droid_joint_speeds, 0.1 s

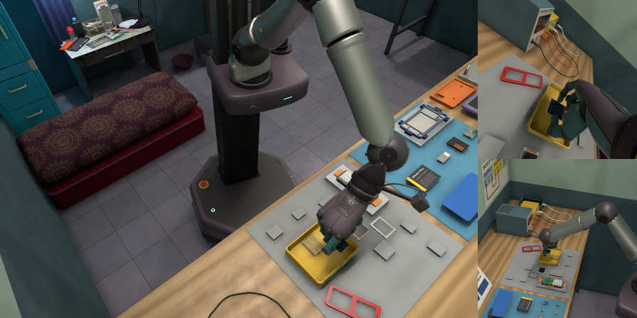R joints -12 45 -3 84 133 -52 -68, 635 -13 856, 6 0 -100, 32 -95 2, 17, tips 17 24 107, 19 68 108, 7 45 63, -10 42 56, -22 42 51. Torso joints 618. Base. Camera 886 -327 1550, -62 21 -76, 34 94 -2

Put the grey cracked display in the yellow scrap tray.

[-0.08, 0.14, -0.14, -0.04, 0.07, 0.12, 0.02, 0.98, 0.000, 0.000, 0.000, 0.000, 0.000, 0.000, 0.000, 0.000, 0.000, 0.000, 0.000, 0.000, 0.000, 0.000, 0.000, 0.000, 0.000, 0.000, 0.00]
